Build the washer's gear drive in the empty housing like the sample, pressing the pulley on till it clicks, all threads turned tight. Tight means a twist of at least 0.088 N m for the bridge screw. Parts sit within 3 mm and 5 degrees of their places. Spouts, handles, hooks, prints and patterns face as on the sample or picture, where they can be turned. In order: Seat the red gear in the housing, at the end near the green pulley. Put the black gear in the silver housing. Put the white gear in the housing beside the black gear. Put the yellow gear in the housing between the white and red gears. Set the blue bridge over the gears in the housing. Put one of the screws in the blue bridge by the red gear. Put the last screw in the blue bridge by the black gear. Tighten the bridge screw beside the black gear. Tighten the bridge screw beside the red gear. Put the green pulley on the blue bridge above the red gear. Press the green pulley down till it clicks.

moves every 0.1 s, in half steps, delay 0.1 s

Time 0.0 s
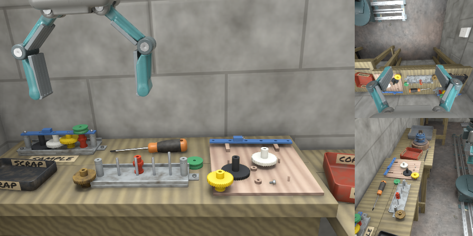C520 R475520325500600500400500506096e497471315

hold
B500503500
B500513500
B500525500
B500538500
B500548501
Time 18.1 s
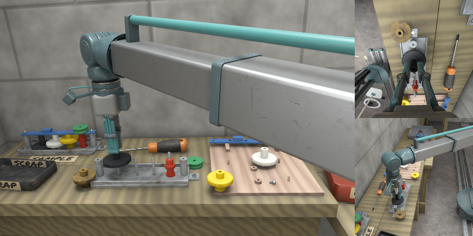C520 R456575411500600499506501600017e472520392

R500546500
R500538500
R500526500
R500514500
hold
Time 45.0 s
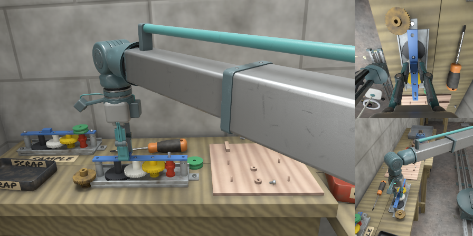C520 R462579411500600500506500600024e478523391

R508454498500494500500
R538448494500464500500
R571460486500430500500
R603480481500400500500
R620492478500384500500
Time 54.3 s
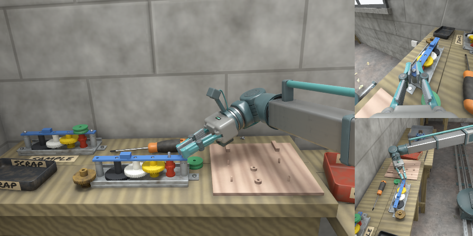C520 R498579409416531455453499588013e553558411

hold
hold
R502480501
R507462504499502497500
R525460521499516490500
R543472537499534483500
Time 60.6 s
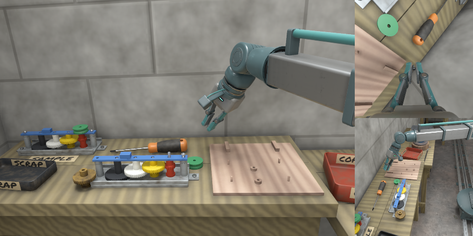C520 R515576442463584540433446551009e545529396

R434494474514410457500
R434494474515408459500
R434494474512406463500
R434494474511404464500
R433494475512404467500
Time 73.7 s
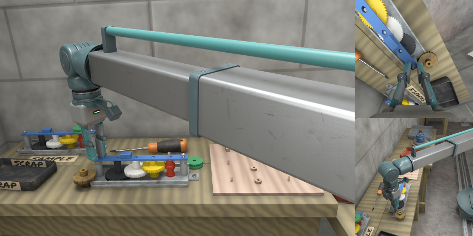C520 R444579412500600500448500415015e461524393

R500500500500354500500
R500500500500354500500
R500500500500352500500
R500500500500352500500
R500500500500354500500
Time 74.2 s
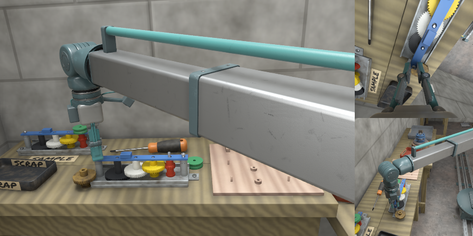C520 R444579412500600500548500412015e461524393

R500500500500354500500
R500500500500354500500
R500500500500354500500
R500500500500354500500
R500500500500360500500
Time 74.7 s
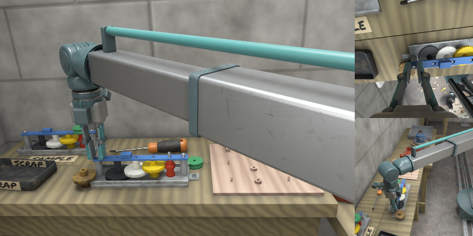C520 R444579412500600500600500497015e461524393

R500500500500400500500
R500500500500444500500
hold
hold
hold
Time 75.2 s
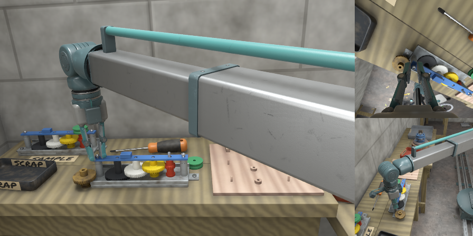C520 R444579412500600500587500549015e461524393

hold
R502500501500504500492
R503500499500514500500
R503500499500552500500
R501500498500594500500
R501498498500626500500
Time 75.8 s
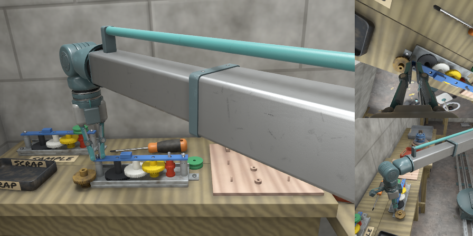C520 R444579412500600500594500535009e461524393

R501498498500640500500
R501498498500644500497
R501498498500646500500
R503498499500646500500
R503498499500646500500
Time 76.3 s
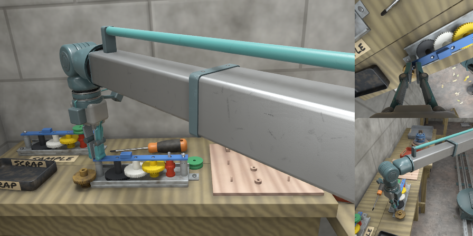C520 R444579412500600500581500441009e461524393

R503498499500646500500
R501498498500646500500
R501498498500646500500
R501498498500648500500
R503498499500648500500
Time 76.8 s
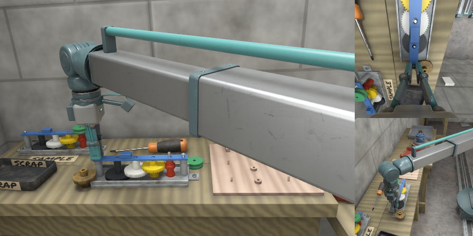C520 R444580412500600500490500400009e461524393

R503498499500646500500
R503498499500646500500
R501498498500646500500
R501498498500648500500
R501498498500648500500
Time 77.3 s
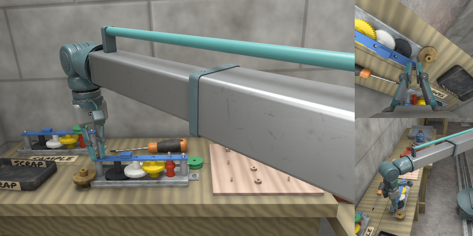C520 R444579412500600500409500458009e461524393

R501498498500646500500
R501498498500646500500
R501498498500646500500
R501498498500648500504
R501498498500648500500
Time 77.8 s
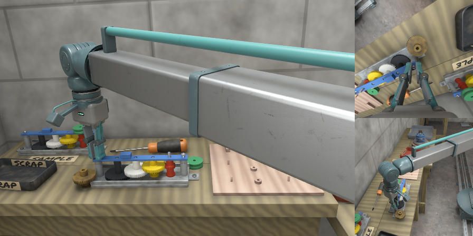C520 R444579412500600500418500557009e461524393

R501498498500646500500
R501498498500646500500
R501498498500646500500
R501498498500648500500
R501498498500640500500
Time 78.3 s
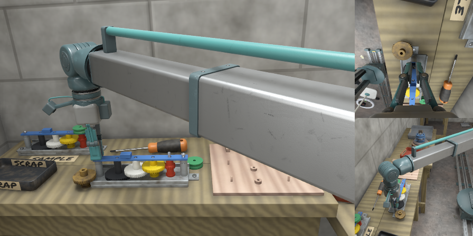C520 R444580412500600500508500600009e461524393

R501498498500600500500
R501498498500556500500
hold
hold
hold
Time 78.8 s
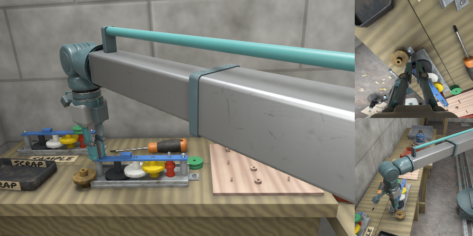C520 R444579412500600500559500581009e461524393

hold
R501498498500496500510
R501498498500486500505
R501498498500446500500
R500498500500404500500
R499500502500372500500
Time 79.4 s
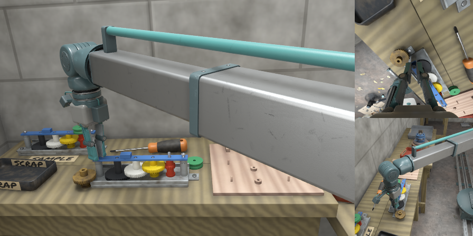C520 R444579411500600500552500585015e461524393

R499502502500360500500
R500500500500356500500
R500500500500354500500
R500500500500354500500
R500500500500354500500
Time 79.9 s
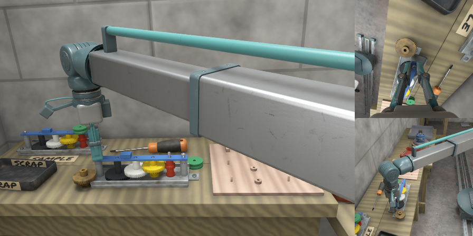C520 R444579412500600500460500592014e461524393

R500500500500354500500
R500500500500354500500
R500500500500352500500
R500500500500352500500
R500500500500354500500
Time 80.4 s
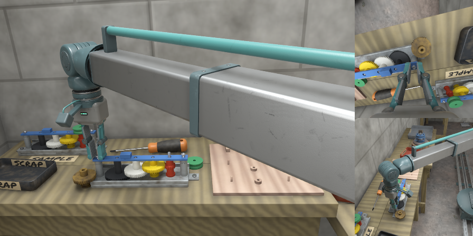C520 R444579412500600500401500512014e461524393

R500500500500354500500
R500500500500354500500
R500500500500354500500
R500500500500354500500
R500500500500354500500
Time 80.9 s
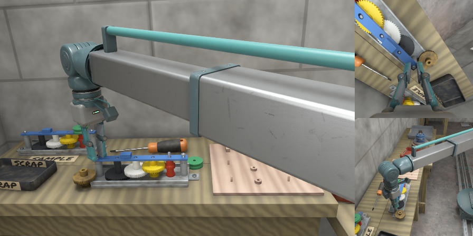C520 R444579412500600500440500420014e461524393

R500500500500354500500
R500500500502354501500
R500500500502352501500
R500500500500352500500
R500500500500354500500
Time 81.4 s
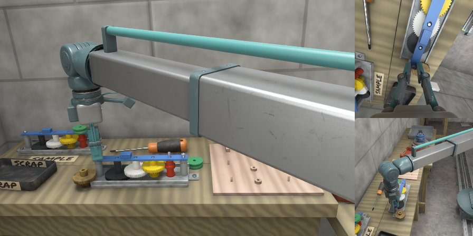C520 R444579412500600500538500408014e461524393

R500500500500354500500
R500500500500354500500
R500500500500354500500
R500502500500354500500
R500502500500360500500
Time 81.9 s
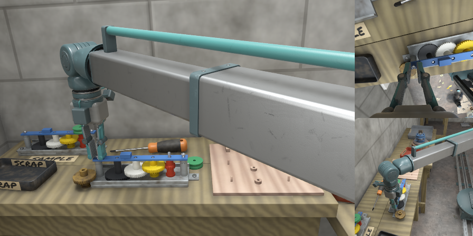C520 R444579412500600500599500487014e461524393

R500502500500400500500
R500502500502444501500
hold
hold
hold
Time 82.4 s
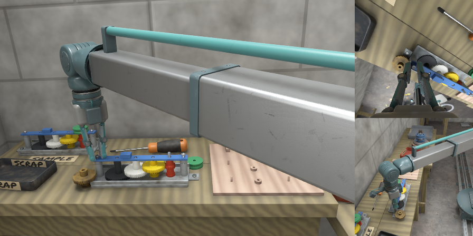C520 R444579411500600500587500549014e461524393

hold
R499502502500504500493
R499502502500514500500
R499502502500552500500
R499502502500594500500
R500502500500626500500
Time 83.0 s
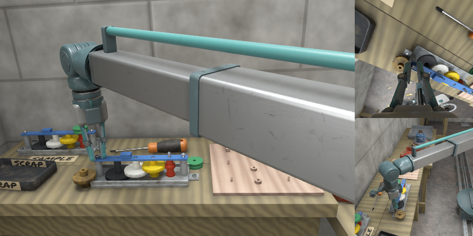C520 R444579412500600500591500542014e461524393

R500502500500640500500
R500502500500644500500
R500502500500646500500
R500502500500646500497
R500502500500646500500
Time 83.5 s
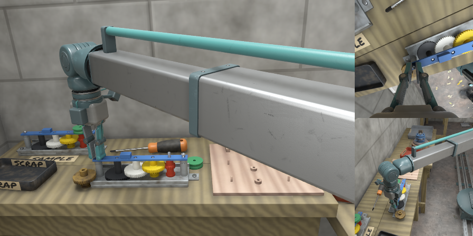C520 R444579412500600500587500450009e461524393

R500502500500646500500
R500502500500648500500
R500502500500648500500
R500502500500648500500
R500500500500648500500
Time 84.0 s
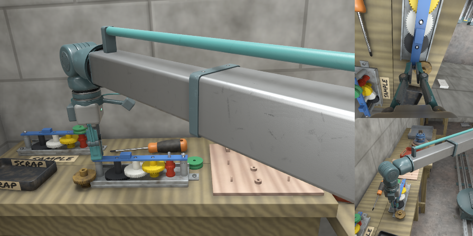C520 R444580412500600500491500400009e461524393

R500502500500646500500
R500502500500646500500
R500502500500646500500
R500502500500648500500
R500502500500648500500
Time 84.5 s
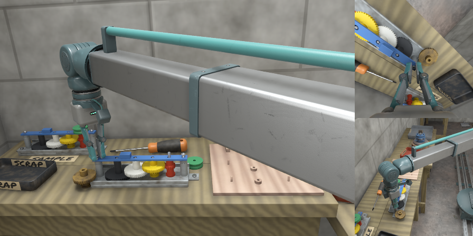C520 R444579412500600500414500448009e461524393

R500502500500648500500
R502502501500648500500
R502502501500648500500
R502502501500646500500
R502502501500646500500
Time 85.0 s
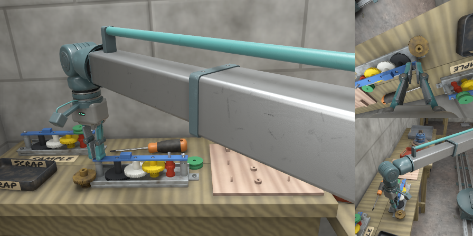C520 R444579412500600500413500549009e461524393

R502502501500646500500
R502502501500648500500
R502502501500648500500
R502502501500648500500
R502502501500638500500
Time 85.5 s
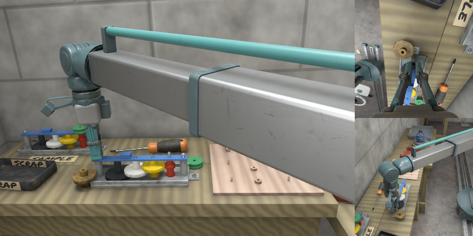C520 R444579412500600500498500600009e461524393

R502502501500600500500
R502502501500556500500
hold
hold
hold
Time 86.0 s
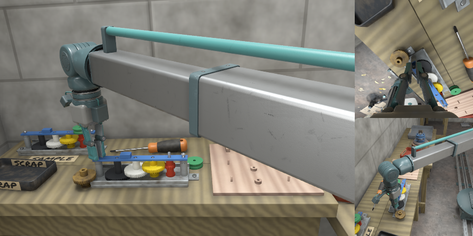C520 R444579412500600500559500581009e461524393

hold
R502502501500496500506
R502502501500486500500
R500502500500448500500
R500502500500404500500
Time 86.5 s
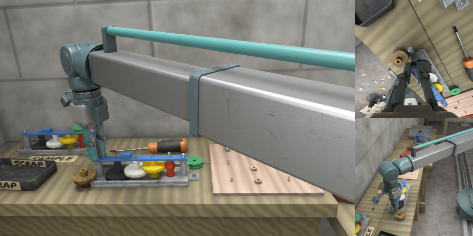C520 R444579412500600500556500583015e461524393

R498502499500372500500
R500502500500358500500
R500502500500354500500
R500502500500354500500
R499502502500354500500
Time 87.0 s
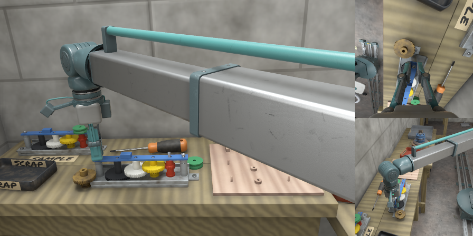C520 R444579412500600500470500595015e461524393

R499502502500354500500
R499500502500354500500
R500500500500354500500
R500500500500354500500
R500500500500354500500
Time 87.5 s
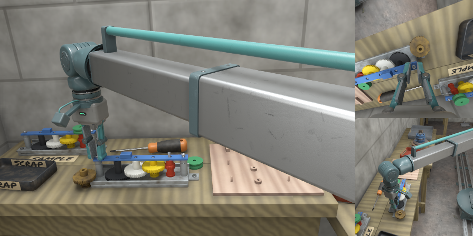C520 R444579412500600500403500522015e461524393

R500500500500352500500
R500500500500352500500
R500500500500354500500
R500500500500354500500
R500500500500354500500
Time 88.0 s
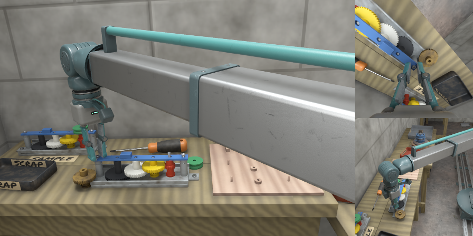C520 R444579412500600500432500427015e461524393

R500500500500354500500
R500500500500354500500
R500500500500354500500
R500500500500354500500
R500500500500354500500
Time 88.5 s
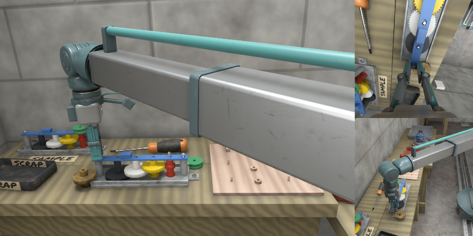C520 R444579412500600500528500404015e461524393

R500500500500354500500
R500500500500352500500
R500500500500352500500
R500500500500354500500
R500500500500354500500
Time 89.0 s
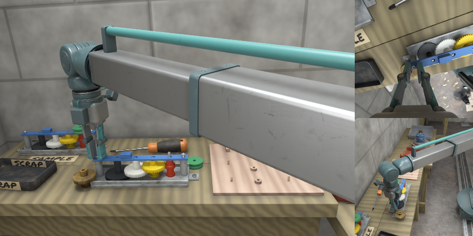C520 R444579412500600500597500477015e461524393

R500500500500362500500
R500500500500400500500
R500500500500444500500
hold
hold
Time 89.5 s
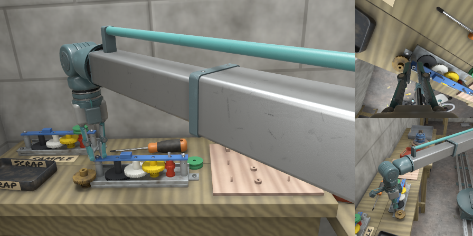C520 R444579412500600500587500549015e461524393

hold
hold
R500500500500504500485
R500500500500514500500
R500500500500552500500
R500498500500594500500
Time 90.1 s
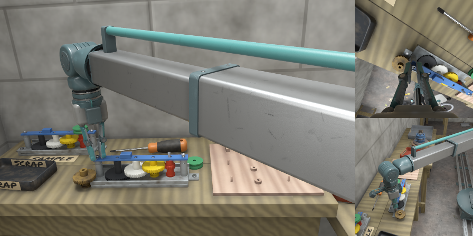C520 R444579412500600500588500548010e461524393

R500498500500626500500
R500498500500640500500
R500498500500644500500
R500498500500646500500
R500498500500646500500
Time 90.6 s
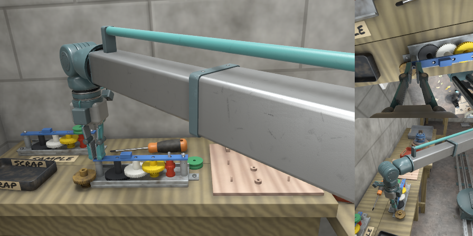C520 R444579412500600500595500469009e461524393

R500498500500646500500
R500498500500646500500
R500498500500646500500
R500498500500646500500
R500498500500646500500
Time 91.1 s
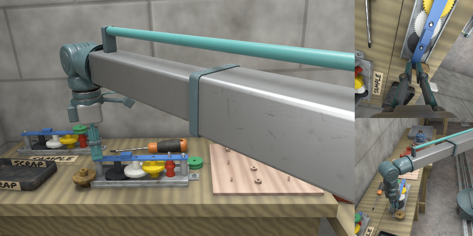C520 R444579412500600500521500402009e461524393

R500498500500648500500
R500498500500648500500
R500498500500646500500
R500498500500646500500
R500498500500646500500
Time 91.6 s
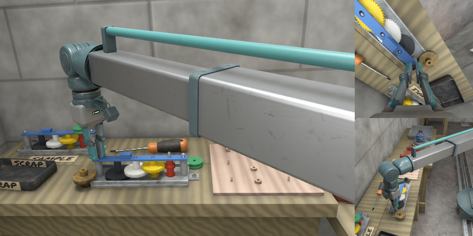C520 R444579412500600500426500432009e461524393

R500498500500648500500
R500498500500646500500
R500498500500646500500
R500498500500646500500
R500498500500648500500
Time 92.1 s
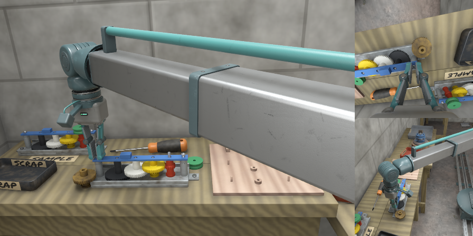C520 R444579412500600500404500529009e461524393

R500498500500648500500
R500498500500646500500
R500498500500646500500
R500498500500646500500
R500498500500646500500
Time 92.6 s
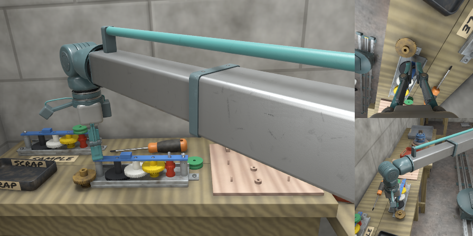C520 R444579412500600500477500597009e461524393

R500498500500640500500
R500498500500600500500
R500498500500556500500
hold
hold
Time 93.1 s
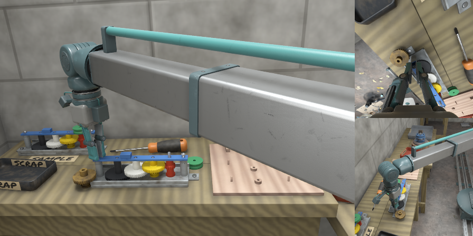C520 R444579412500600500557500582009e461524393

hold
hold
R500498500500498500510
R500498500500488500506
R500498500500448500500
R500498500500406500500
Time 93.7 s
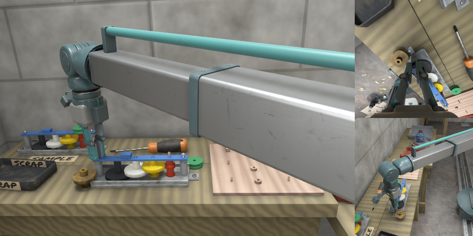C520 R444579412500600500558500582009e461524393

R500500500500374500500
R500500500500360500500
R500500500500356500500
R500500500500354500500
R500500500500354500500
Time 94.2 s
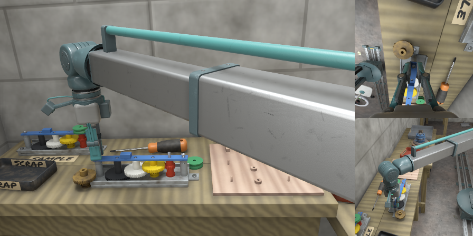C520 R444579412500600500480500598015e461524393

R500500500500354500500
R500500500500354500500
R500500500500354500500
R500500500500354500500
R500500500500354500500
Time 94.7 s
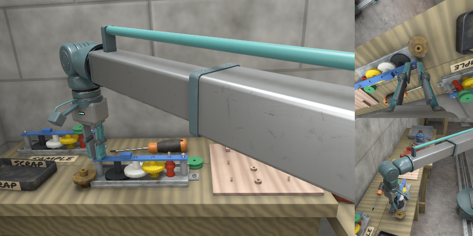C520 R444579412500600500405500533015e461524393

R500500500500354500500
R500500500500354500500
R500500500500352500500
R500500500500352500500
R500500500500354500500
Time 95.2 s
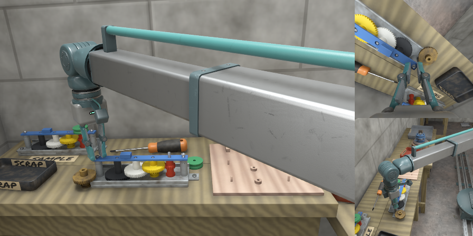C520 R444579412500600500424500435015e461524393

R500500500500354500500
R500500500500354500500
R500500500500354500500
R500500500500354500500
R500498500500354500500
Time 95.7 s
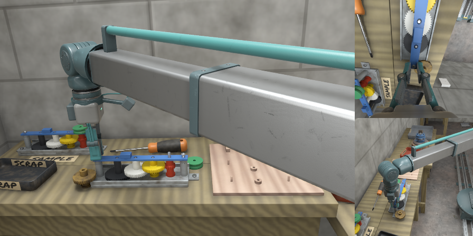C520 R444579412500600500518500402015e461524393

R500498500500354500500
R500498500502354501500
R500500500502354501500
R500500500500354500500
R500500500500354500500
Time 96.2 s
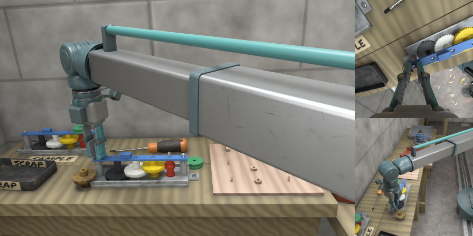C520 R444579412500600500594500466015e461523393

R500500500500360500500
R500500500500400500500
R500500500500444500500
hold
hold
